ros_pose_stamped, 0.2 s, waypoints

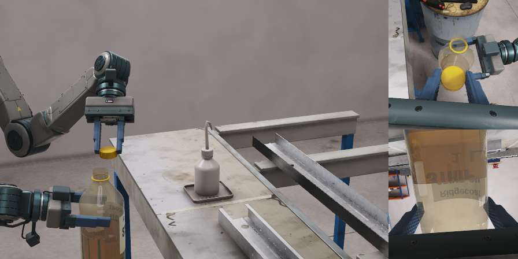R 737 -40 1111, 78 60 -18, -61 79 0, 97. L 705 40 1227, 32 -63 -71, -89 -45 0, 38. Camera 1484 -1106 1771, -41 84 -34, 90 44 0
right_pose: {position: {x: 0.7373, y: -0.0401, z: 1.1112}, orientation: {x: -0.247, y: 0.727, z: 0.208, w: 0.606}}
right_gripper: {position: 0.0973}
left_pose: {position: {x: 0.7053, y: 0.0396, z: 1.2266}, orientation: {x: 0.788, y: -0.482, z: 0.326, w: 0.201}}
left_gripper: {position: 0.0384}

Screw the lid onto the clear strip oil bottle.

right_pose: {position: {x: 0.7365, y: -0.0402, z: 1.1131}, orientation: {x: -0.247, y: 0.726, z: 0.207, w: 0.607}}
right_gripper: {position: 0.0872}
left_pose: {position: {x: 0.7116, y: 0.0074, z: 1.2431}, orientation: {x: 0.782, y: -0.493, z: 0.323, w: 0.205}}
left_gripper: {position: 0.0287}
